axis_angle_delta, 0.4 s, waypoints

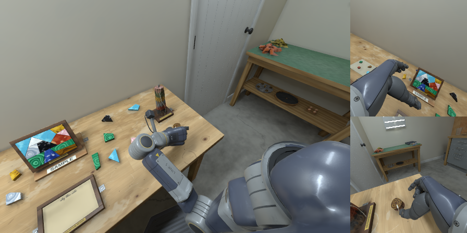R 445 -173 899, 66 -30 -69, -33 -94 9, 40, tips 15 9 125, 15 84 126, 7 44 74, -10 40 66, -21 39 60. L 361 422 1086, 66 -38 -64, -50 -87 0, 96, tips 15 12 123, 21 -106 124, 4 -106 125, -13 -107 122, -28 -104 102. Base. Head -21 48. Camera 105 -27 1395, 62 -24 -74, -36 -93 0

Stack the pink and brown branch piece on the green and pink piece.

right position: 3.8 -1.6 -5.0; rotation: 0.96 -0.27 0.02 0.4; gripper: 4.0; thumb: 0.0 0.2 0.0; index: 0.0 -0.2 0.0; middle: 0.0 0.0 0.0; ring: 0.0 0.0 0.0; little: 0.0 0.0 0.0
left position: 0.0 0.0 0.0; rotation: 0.99 0.14 0.01 0.1
base: 0.0 0.0 0.0
